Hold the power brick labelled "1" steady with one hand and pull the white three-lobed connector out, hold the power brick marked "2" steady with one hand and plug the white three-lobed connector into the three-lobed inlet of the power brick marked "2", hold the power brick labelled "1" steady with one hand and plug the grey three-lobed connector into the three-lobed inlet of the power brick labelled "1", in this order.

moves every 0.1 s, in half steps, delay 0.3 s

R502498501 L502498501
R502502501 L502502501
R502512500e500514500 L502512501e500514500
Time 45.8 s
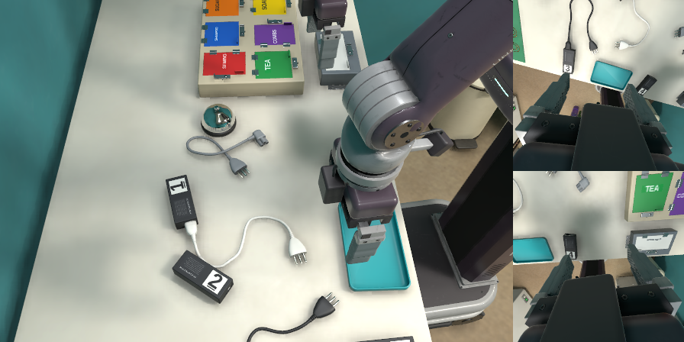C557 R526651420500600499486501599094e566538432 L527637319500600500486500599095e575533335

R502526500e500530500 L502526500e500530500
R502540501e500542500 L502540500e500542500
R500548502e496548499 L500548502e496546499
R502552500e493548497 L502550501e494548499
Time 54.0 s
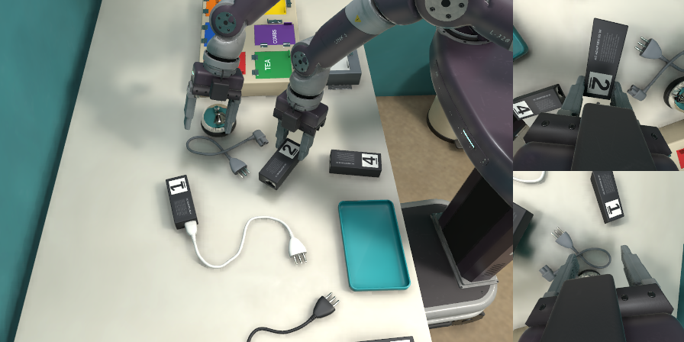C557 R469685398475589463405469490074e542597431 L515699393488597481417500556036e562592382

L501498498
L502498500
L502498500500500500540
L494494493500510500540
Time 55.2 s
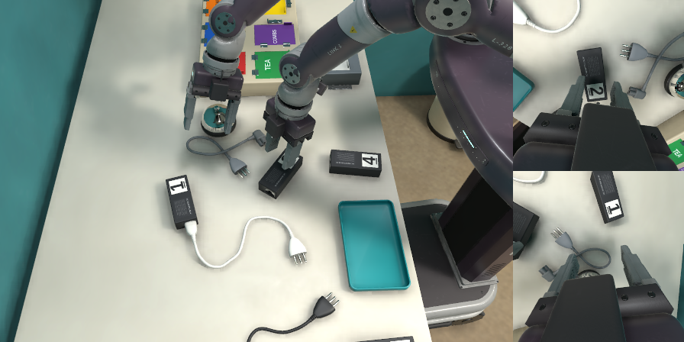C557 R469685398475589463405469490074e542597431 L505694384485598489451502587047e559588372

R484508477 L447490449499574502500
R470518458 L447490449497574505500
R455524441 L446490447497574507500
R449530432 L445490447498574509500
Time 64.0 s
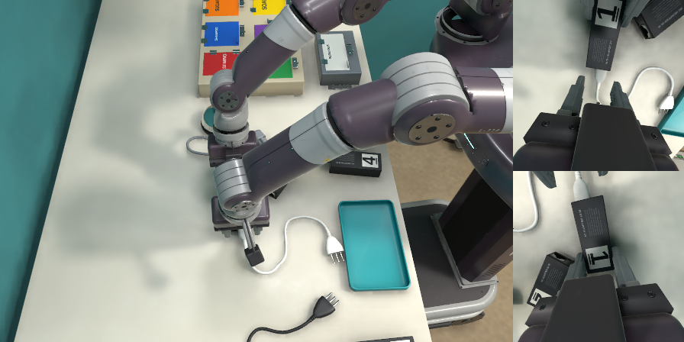C557 R485706372503594466400500491046e538615415 L489697346498598518600500509047e547602342

L504514507
L505530511
L504540509500498498500
L503538505
L503534503
L502526501
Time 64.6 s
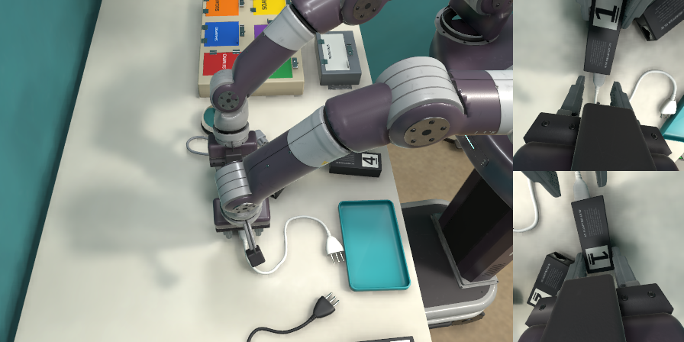C557 R485706372503594466400500491046e538615415 L489703348499598517600499509047e545606343

L502512500
hold
hold
hold
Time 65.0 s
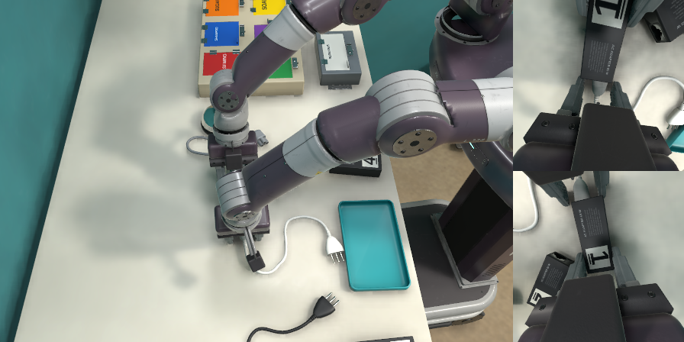C557 R485706372503594466400500491046e538615415 L489709348499598517600499510047e544610343

L502498501500500502460
L502498501500500502460
L502498501500500500472
hold
hold
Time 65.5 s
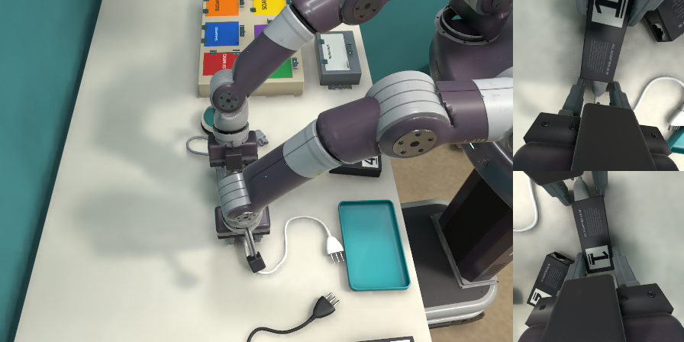C557 R485706372503594466400500491046e538615415 L489709348498598518600500510024e544609343

hold
L503498493
L503498485
L503498479
R501498506 L504498474
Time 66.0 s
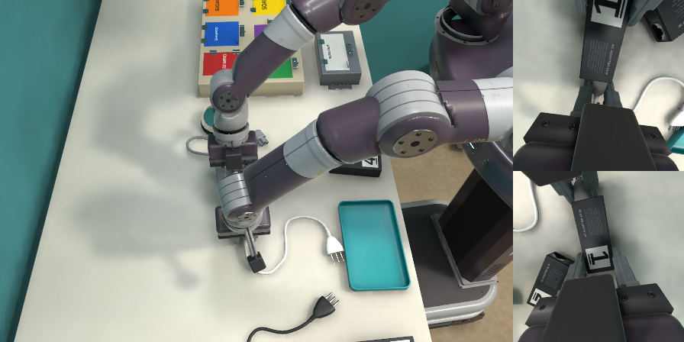C557 R485706372503594466400500491046e538615415 L489709348499598518600500510023e544610343

L505498470
L505498468
L504498472
L504498472
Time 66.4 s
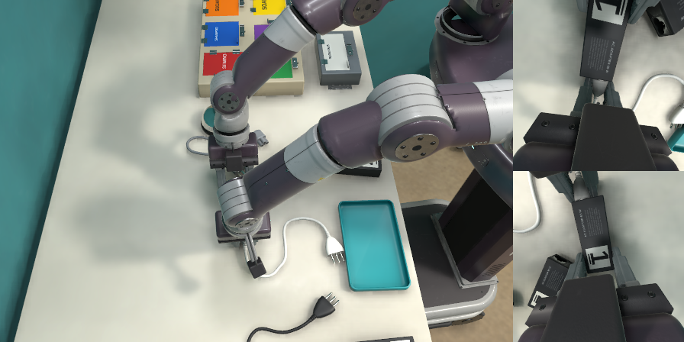C557 R485706372503594466400500491046e538615415 L490709344498598518600500510023e544610340

L504498483
L503498495
hold
hold
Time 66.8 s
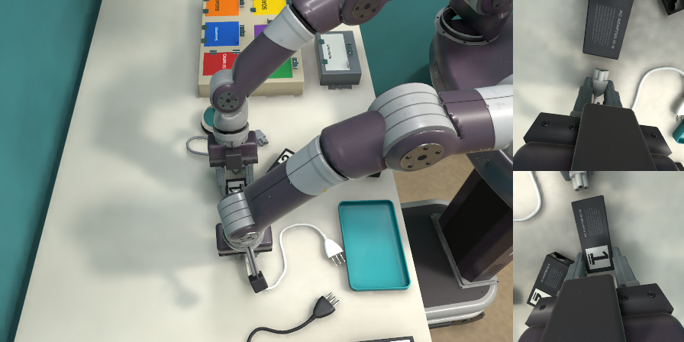C557 R485706372503594466400500491046e538615415 L490709338498598518600500510023e545610337

hold
L502476500
L502454500
L502444501
R502494501 L502448501
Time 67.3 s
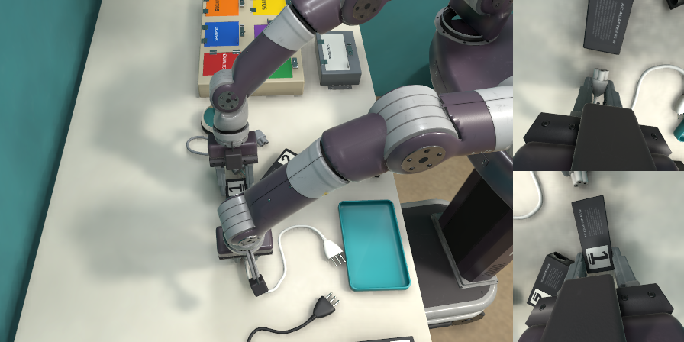C557 R485706372503594466400500491046e538615415 L490709338499598518600500510023e545609337

R502476501 L500466502
R502456501
R507442504502506500500
R515440511503516497500
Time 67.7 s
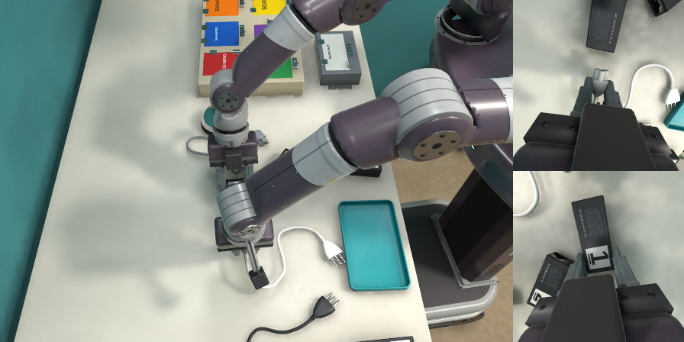C557 R485706372503594466400500491046e538614415 L490698338498598517600500510023e547602337

R530458524509536494500
R546480537513556493500
R557492542515568492500
R560496546515572492500 L505496503498502500500
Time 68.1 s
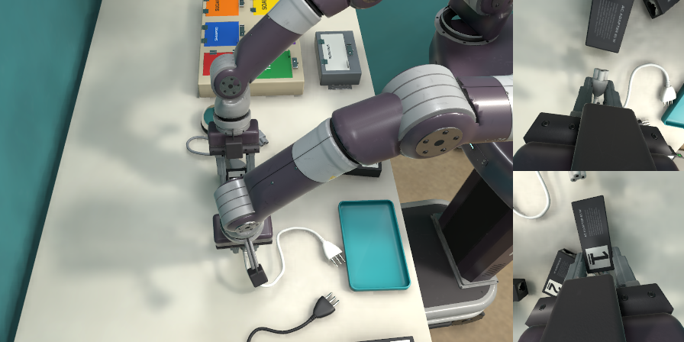C557 R487695374501595468400501500046e542602416 L490698338499598518600500510023e547602337

R560496547513574495500 L510490516498512500500
R560496546512574497500 L516484535500524500500
R560496546510574500500 L525482564502542500500
R560498546507574503500 L536486584501558498500
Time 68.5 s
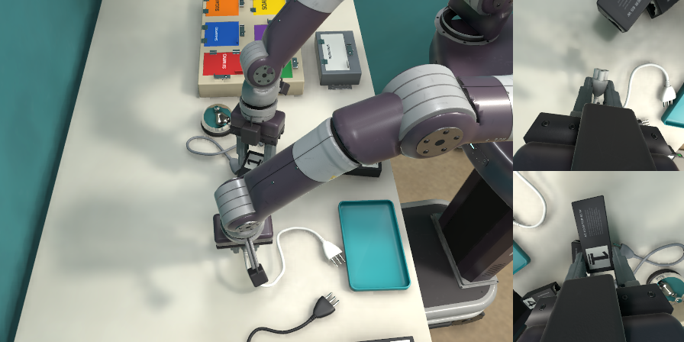C557 R498694383493598480413504549046e551590417 L491698338499599517600500508023e547601338

R558498546505574505500 L541490595503566497500
R558496546506574507500 L540494593505566497500
R560496544504574509500 L531498573506552499500
R560496544501574514500 L524498550504536499500
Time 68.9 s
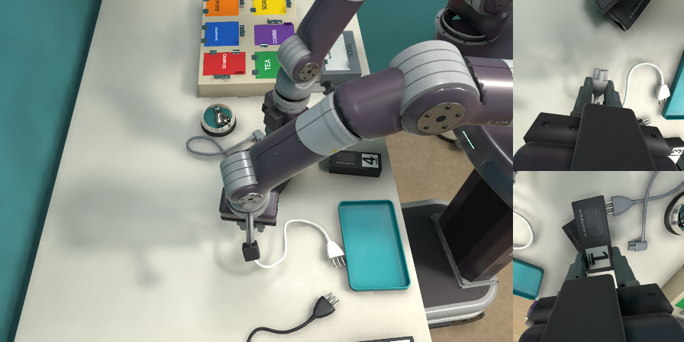C557 R510694393485599493452499587046e559583418 L496695353505598517596499473023e549597348

R560496544500572516500 L514498523502516500500
R558500544500572516500 L506498507502504500500
R550510538497562515500
R538524530497548515500e524520507 L500498500
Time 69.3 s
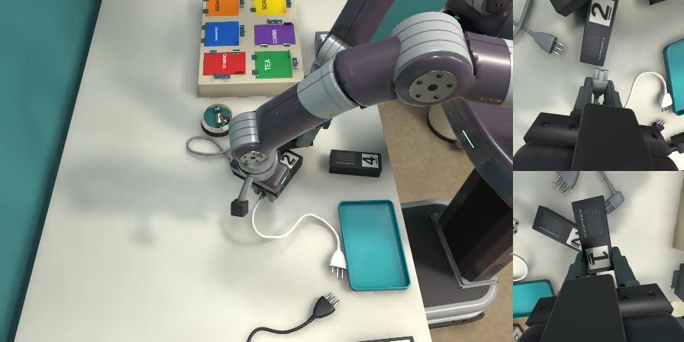C557 R522694403476597505505496600046e572580421 L502694367512598516582499443023e549596354

R523540519500528508500e500528492 Le498500500
R510548506e487538487 Le498498500
R504542501e485534489
R504528499499500502500e490522494 Le500500500
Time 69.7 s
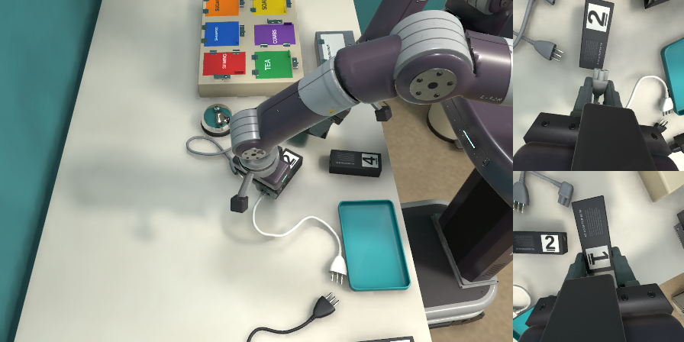C557 R531697410470594515544500590046e578585422 L502694367513598517582500442023e549597354

R504512499
R504502501500500500516
hold
hold
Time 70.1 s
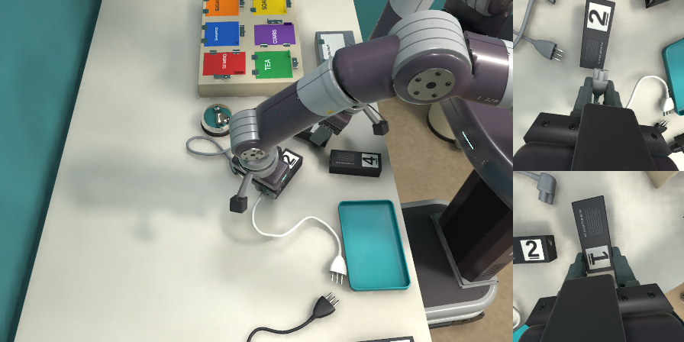C557 R532706411471594516546500589046e575590420 L502694367512598517582500442023e549596354

hold
hold
hold
R502496500
R500478500
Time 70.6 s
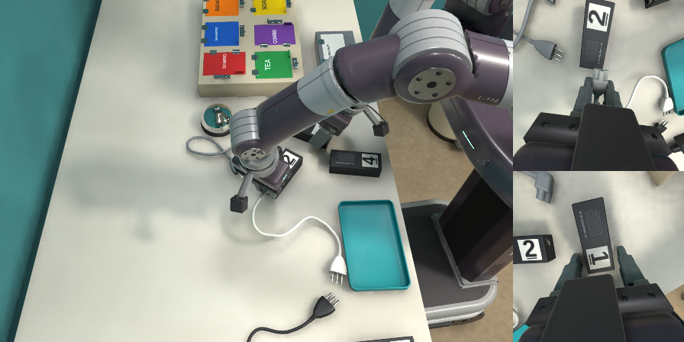C557 R532706411471594516546499589062e575590420 L502694367513598517582500442023e549596354

R500456500500498500512
R500438498500494500500
R494434493501486496500
R484454485504464489500
R476480475507444484500
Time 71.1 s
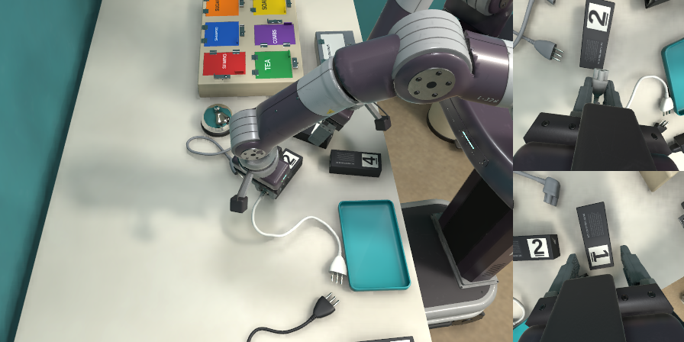C557 R532698410470594515544500590074e577584422 L502694367513598517582500442023e549596354

R472496470504434483500
R472500470503432485500
R472498470501430487500
R473498471500430490500
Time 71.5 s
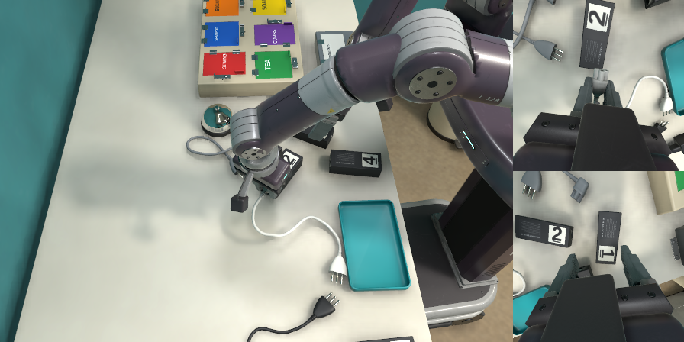C557 R527692406476597508510495599074e571576420 L502695367512598517582500442023e549596354

R472500470498428490500
R470504470498430492500
R471510472497430495500
R473514473495434497500
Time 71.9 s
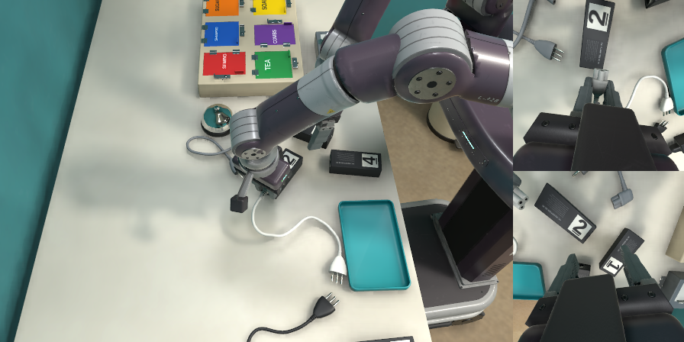C557 R521692399483599497459496591074e560575417 L502694367512598517582500442023e549596354

R482514477494448499500
R488510484496464501500
R494504493498482500500
R500500498
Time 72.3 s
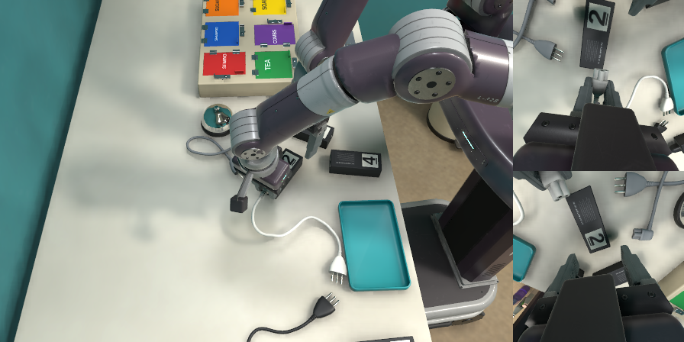C557 R515695393490599488422500563074e554579417 L502695367513598517582500442023e549596354

hold
hold
R502512500 L492516494
R502526500498500500500 L482534486499500502500
